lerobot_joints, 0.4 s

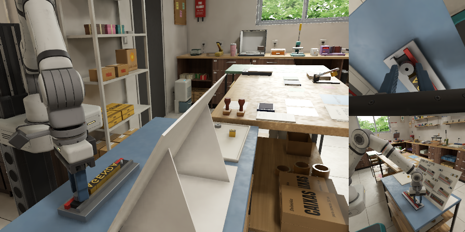R joints 30 39 96 0 45 83, 553 -286 50, 0 0 -100, -92 39 0, 32. Torso joints 492. Base. Camera 956 -589 364, -45 83 -31, 88 47 -3
{"j1.pos": 30.1, "j2.pos": 39.1, "j3.pos": 96.0, "j4.pos": -0.1, "j5.pos": 44.8, "j6.pos": 82.7, "grip.pos": 29, "t1.pos": 492.4, "forward.pos": 0.0, "left.pos": 0.0, "turn_left.pos": 0.0}

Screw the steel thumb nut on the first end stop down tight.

{"j1.pos": 30.3, "j2.pos": 39.4, "j3.pos": 95.4, "j4.pos": 0.0, "j5.pos": 45.1, "j6.pos": 39.7, "grip.pos": 36, "t1.pos": 492.4, "forward.pos": 0.0, "left.pos": 0.0, "turn_left.pos": 0.0}
